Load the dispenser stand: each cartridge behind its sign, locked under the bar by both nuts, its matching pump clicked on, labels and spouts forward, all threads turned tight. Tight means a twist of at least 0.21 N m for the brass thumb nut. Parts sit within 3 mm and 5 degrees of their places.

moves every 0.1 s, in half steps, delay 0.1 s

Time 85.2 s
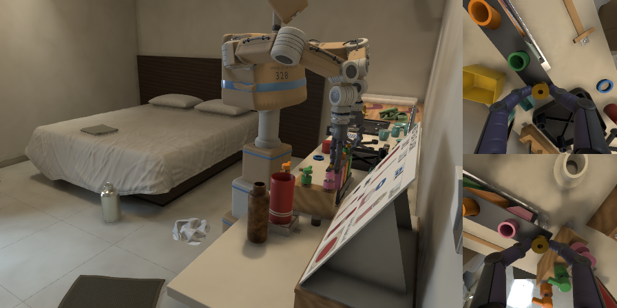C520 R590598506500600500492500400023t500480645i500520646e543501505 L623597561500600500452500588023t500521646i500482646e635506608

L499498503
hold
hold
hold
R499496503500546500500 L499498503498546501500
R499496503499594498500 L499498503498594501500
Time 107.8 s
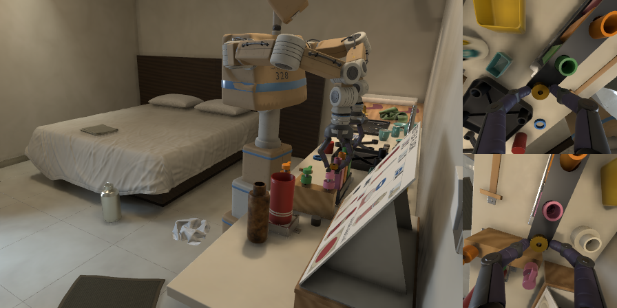C520 R590598505499600499599501487033t500475646i500524646e542506504 L623598560500600500406500467031t500525646i500477646e634501608

R497496504500382500500 L499498503500382500500t500501500i500498501
R499496503500382500500t500499500e512478512 L499498503502382499500t500501500
R499496503500384500500i500501500 L500498504502382499500i500499500
R499496503500382500500e508492507 L498498505500380500500e499510498
R498498505500384500500e505504502 L499498503500382500500e497500499
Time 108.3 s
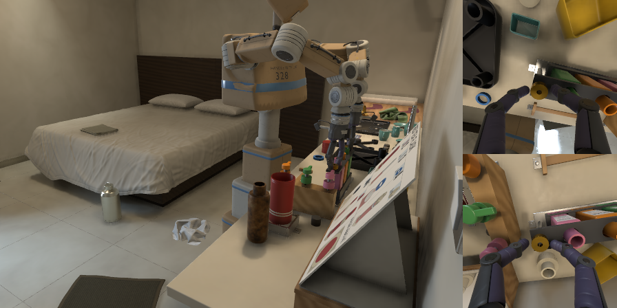C520 R590598505500600500559500581035t500474646i500525646e543499506 L623598560500600500486500401035t500526646i500475647e635508608

R497498504498382501500i500501501e505506502 L499498503500380500500e498498496
R499498503498382501500e506502504 L500496504500380500500e500502500
R499496503500382500500e505504502 L500496504500380500500e500500500
R500496504500384500500 L498498505500382500500e497502499
R499496503500384500500e504504503 L497498504500382500500e497504495
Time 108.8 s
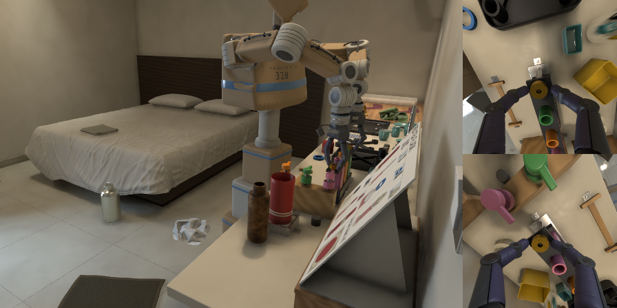C520 R590598506500600500456500590036t500473646i500526647e543499506 L623598560500600500582500443035t500526646i500474647e636508609

R499496503500384500500e503508501 L500498504500382500500e498500496
R499498503500382500500 L500498504500380500500e497500499
R499498503498382501500e505504502 L500496504500382500500e500504500
R497496504498380501500t500506500i500493500 L500496504500380500500t500494500i500506500e497504499
R499496503500382500500t500503499i500494498e502506499 L499498503500380500500t500497499i500505499e496500497
